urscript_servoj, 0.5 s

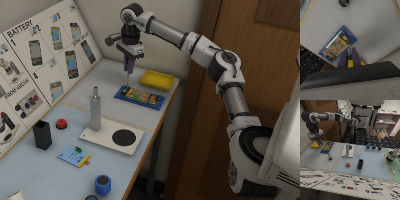R joints 61 106 -84 65 -78 101 -64, 794 -281 966, 1 0 -100, 94 -34 1, 14. Torso joints 530. Base. Camera 281 561 1577, 34 -72 -61, -86 -50 10
servoj([1.0599, 1.8417, -1.4732, 1.1363, -1.3671, 1.7642, -1.1167])
rq_move(223)
set_torso([0.530])
set_base([0.000, 0.000, 0.0000])

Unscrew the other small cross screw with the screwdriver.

servoj([1.0493, 1.8096, -1.4273, 1.1247, -1.4137, 1.8026, -2.2637])
rq_move(255)
set_base([0.000, 0.000, -0.0001])
